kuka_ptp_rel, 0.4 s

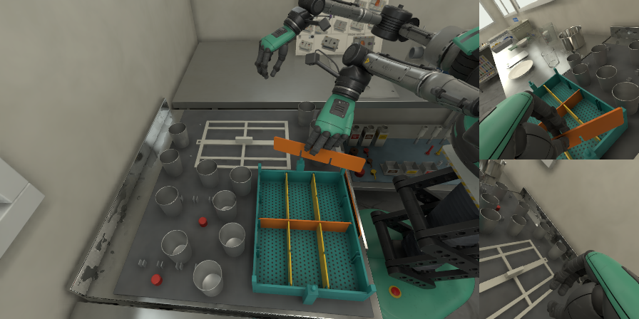R joints 101 66 -70 93 92 -60 -2, 621 -281 209, 17 9 -98, 86 48 20, 13, tips 15 33 124, 24 61 125, 6 61 125, -10 40 66, -21 39 59. L joints 135 6 -110 93 92 -106 152, 513 13 170, 24 1 -97, -31 -95 -9, 0, tips 15 -39 124, 23 -52 125, 7 -53 125, -10 -43 56, -22 -41 51. Torso joints 175. Base. Camera 627 462 624, 11 -66 -74, -99 -8 -7

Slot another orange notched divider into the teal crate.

R: PTP_REL {A1 -0.21, A2 0.01, A3 -0.11, A4 -0.07, A5 0.01, A6 0.20, A7 -0.10}
R: GRIP(13.4)
L: PTP_REL {A1 -2.08, A2 1.21, A3 -6.44, A4 -5.78, A5 2.51, A6 -2.23, A7 6.77}
SET_torso({t1 1.1})
